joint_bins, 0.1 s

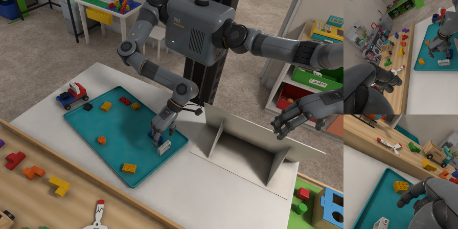R joints 68 5 -75 86 29 -100 103, 522 173 848, 2 0 -100, 97 -25 2, 46, tips 17 4 124, 27 89 125, 6 44 75, -13 40 67. L joints 41 99 -8 68 123 -104 -51, 462 560 1161, 0 0 -100, -62 78 0, 96, tips 17 13 122, 29 -106 123, 6 -107 125, -18 -107 121. Torso joints 579. Base. Camera 1008 502 1607, -59 -36 -72, -59 80 8

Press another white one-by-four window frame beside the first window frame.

128 128 128 128 128 128 128 123 128 128 128 128 128 128 128 128 128 128 128 128 128 128 128 128 128 128 128 255 128 128 128 128 128 128 128 128 128 128 128 128 128 128 128 128
